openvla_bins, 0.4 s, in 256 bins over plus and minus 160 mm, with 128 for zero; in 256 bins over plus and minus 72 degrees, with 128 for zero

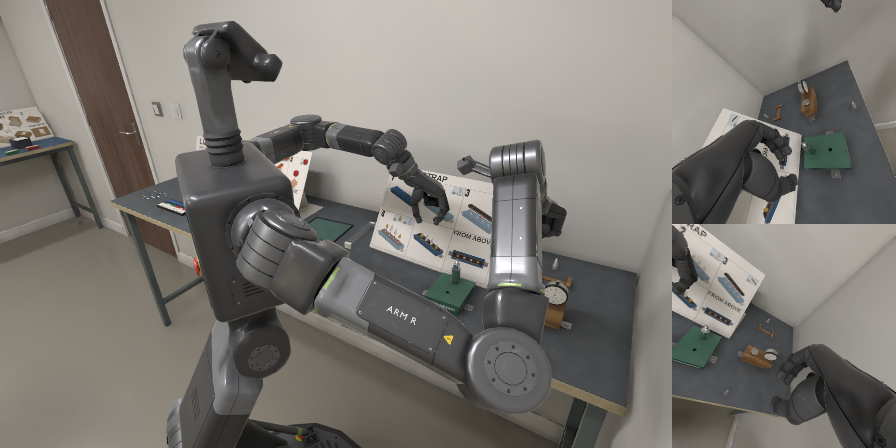R 364 43 737, 7 89 46, 77 -34 54, 24, tips 15 28 124, 24 66 126, 7 67 125, -10 40 66, -22 39 60. L 248 -14 1024, 6 89 45, -99 -2 17, 28, tips 15 -25 124, 24 -68 126, 6 -68 125, -10 -40 66, -21 -39 60. Base. Camera 699, -7 -89 -45

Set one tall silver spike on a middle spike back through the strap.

128 128 128 128 128 128 63 128 128 128 128 128 128 128 128 128 128 128 128 128 128 128 161 180 82 129 141 134 75 128 128 128 128 128 128 128 128 128 128 128 128 128 128 128 128 128 128
